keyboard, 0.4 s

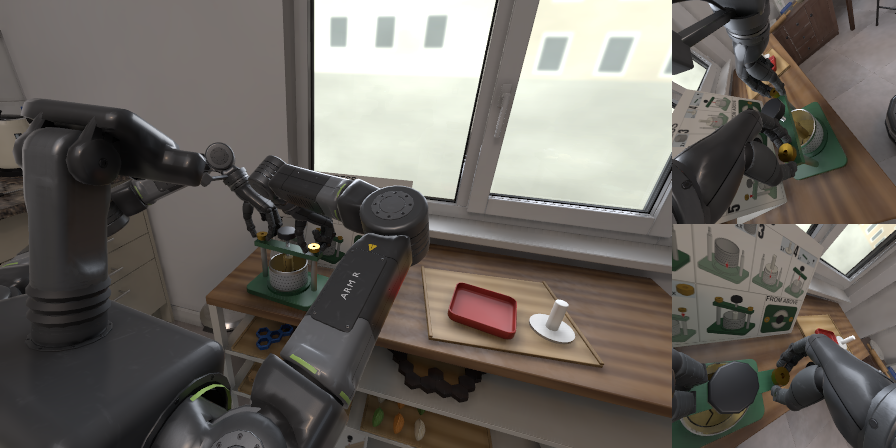R -45 384 675, 0 100 0, 88 0 47, 28, tips 15 25 124, 23 68 126, 7 68 125, -10 40 66, -22 39 60. L -188 384 736, 0 100 0, -97 0 24, 28, tips 15 -25 125, 24 -68 125, 6 -68 126, -10 -40 66, -21 -39 59. Base. Camera 539, 1 43 90, 100 -3 0

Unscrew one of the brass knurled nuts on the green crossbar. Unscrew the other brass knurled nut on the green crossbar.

R> q22 x22 thumb 2 22 -8 index -1 -11 -4 middle -1 -11 -5 ring 0 0 -3 little 1 0 -3 L> w1 q22 x21 thumb 2 -18 -7 index -1 8 -3 middle 0 9 -4 ring 0 0 -3 little 0 0 -3
